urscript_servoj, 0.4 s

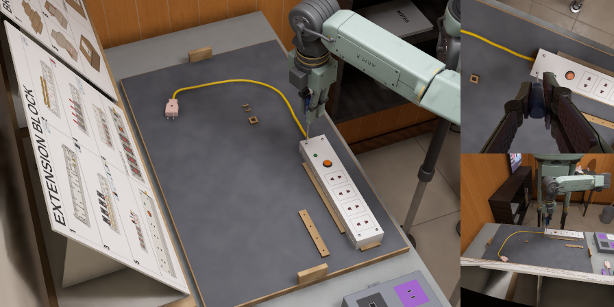R joints -69 110 70 124 58 94 96, 569 2 158, -6 -3 -100, -41 91 0, 14. Torso joints 606. Base. Camera 972 861 1124, -17 -63 -76, -96 28 -2
servoj([-1.2117, 1.9272, 1.2218, 2.1677, 1.0207, 1.6456, 1.6836])
rq_move(226)
set_torso([0.606])
set_base([0.000, 0.000, 0.0000])

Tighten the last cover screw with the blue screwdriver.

servoj([-1.2595, 1.9463, 1.2111, 2.1947, 1.0169, 1.5769, 0.7162])
rq_move(244)
